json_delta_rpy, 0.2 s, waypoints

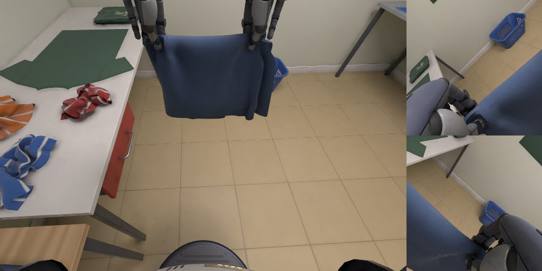R 511 -104 1202, 0 -1 -100, 99 14 0, 3, tips 17 44 121, 21 62 125, 4 62 125, -12 57 122, -27 58 109. L 509 98 1204, 0 1 -100, -99 12 0, 3, tips 19 -44 122, 20 -64 126, 4 -61 125, -12 -56 122, -27 -58 109. Base. Head 0 53. Camera 125 -1 1390, 61 0 -80, 0 -100 0

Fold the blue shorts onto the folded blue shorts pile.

{"right": {"position": {"x": 0.2, "y": 0.4, "z": 0.5}, "rotation": {"roll": 0.3, "pitch": 0.1, "yaw": 0.4}, "grip": 0.00, "thumb": {"thumb_x": 2.3, "thumb_y": 20.2, "thumb_z": -10.4}, "index": {"index_x": -0.2, "index_y": -17.3, "index_z": -6.4}, "middle": {"middle_x": -0.1, "middle_y": -6.8, "middle_z": -3.0}, "ring": {"ring_x": 0.2, "ring_y": -1.3, "ring_z": -0.4}, "little": {"little_x": 0.4, "little_y": 0.7, "little_z": 0.0}}, "left": {"position": {"x": -0.2, "y": 0.4, "z": 0.2}, "rotation": {"roll": -0.1, "pitch": 0.0, "yaw": 0.3}, "grip": 0.00, "thumb": {"thumb_x": -0.3, "thumb_y": -22.0, "thumb_z": -11.0}, "index": {"index_x": -0.1, "index_y": 19.4, "index_z": -7.2}, "middle": {"middle_x": 0.4, "middle_y": 6.2, "middle_z": -2.7}, "ring": {"ring_x": 0.0, "ring_y": 0.1, "ring_z": 0.0}, "little": {"little_x": 0.1, "little_y": -0.4, "little_z": 0.0}}, "base": {"forward": -0.4, "left": 0.0, "turn_left": 10.7}, "head": {"pan": 0.0, "tilt": 0.1}}
